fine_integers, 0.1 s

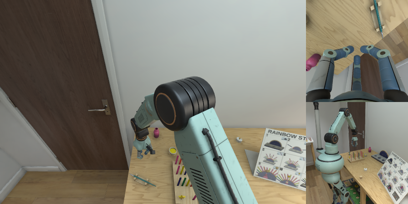R 473 133 124, 1 0 -100, 7 100 0, 19, tips 0 -17 147, 15 9 146, -15 9 146. Base. Head -15 35. Camera 54 187 787, 79 -22 -57, -27 -96 0
47315,13324,12430,1059,31311,12,1904,0,-1719,14662,1533,884,14619,-1529,886,14619,0,0,0,-2703,6077

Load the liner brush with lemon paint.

44941,14492,11230,-3176,31190,-103,1971,0,-1717,14667,1597,902,14617,-1592,904,14617,-8,-3,0,-2703,6077
